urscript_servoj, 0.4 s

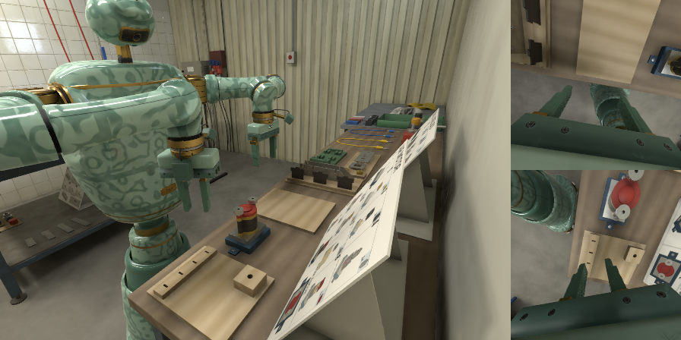R joints 97 36 -87 113 -126 112 104, 430 -127 164, 0 1 -100, 90 44 1, 33. L joints 95 57 -88 128 125 -111 -75, 381 223 149, 0 0 -100, -5 -100 0, 84. Torso joints 330. Base. Camera 811 -443 433, -53 76 -38, 83 56 -5
servoj([1.6930, 0.6341, -1.5231, 1.9722, -2.1944, 1.9542, 1.8204]) # right
rq_move(178) # right
servoj([1.6547, 0.9895, -1.5287, 2.2381, 2.1830, -1.9395, -1.3127]) # left
rq_move(60) # left
set_torso([0.330])
set_base([0.000, 0.000, 0.0000])

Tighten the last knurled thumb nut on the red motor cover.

halt
